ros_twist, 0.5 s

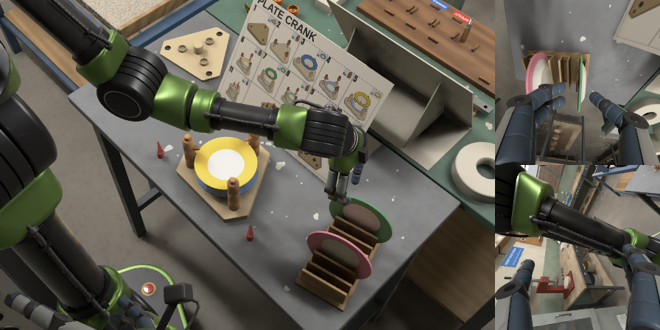R 122 -347 1419, -52 79 -32, 55 2 -84, 126, tips 0 -75 146, 12 74 147, -12 74 147. L 625 -125 1042, 11 -19 -98, 83 56 -2, 35, tips 0 27 146, 12 -25 146, -12 -25 147. Base. Camera 228 -602 2019, 19 51 -84, 94 -35 0

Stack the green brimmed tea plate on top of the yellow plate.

right_twist: {linear: {x: -0.001, y: 0.001, z: 0.000}, angular: {x: 0.00, y: 0.00, z: 0.00}}
right_gripper: {position: 0.126}
right_thumb: {thumb_x: 0.000, thumb_y: 0.000, thumb_z: 0.000}
right_index: {index_x: 0.000, index_y: 0.000, index_z: 0.000}
right_middle: {middle_x: 0.000, middle_y: 0.000, middle_z: 0.000}
left_twist: {linear: {x: 0.009, y: -0.005, z: 0.000}, angular: {x: -0.02, y: 0.00, z: 0.02}}
left_gripper: {position: 0.034}
left_thumb: {thumb_x: 0.000, thumb_y: 0.000, thumb_z: 0.000}
left_index: {index_x: 0.000, index_y: 0.000, index_z: 0.000}
left_middle: {middle_x: 0.000, middle_y: 0.000, middle_z: 0.000}
cmd_vel: {linear: {x: 0.000, y: 0.000}, angular: {z: 0.000}}
